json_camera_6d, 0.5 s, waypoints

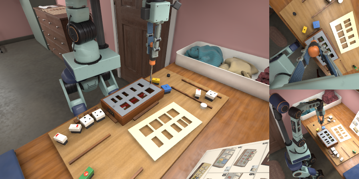R 75 -165 628, 1 79 61, 42 55 -72, 30. Base. Camera 1278, -1 -79 -61
{"arm": {"position": [0.075, -0.165, 0.628], "rotation": [0.909, -0.262, 0.323, 0.416, 0.554, -0.721], "gripper": 0.030}, "base": [0.000, 0.000, 0.000]}

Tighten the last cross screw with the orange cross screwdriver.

{"arm": {"position": [0.077, -0.165, 0.630], "rotation": [0.011, -0.612, 0.791, 1.000, -0.001, -0.015], "gripper": 0.021}, "base": [0.000, 0.000, 0.000]}
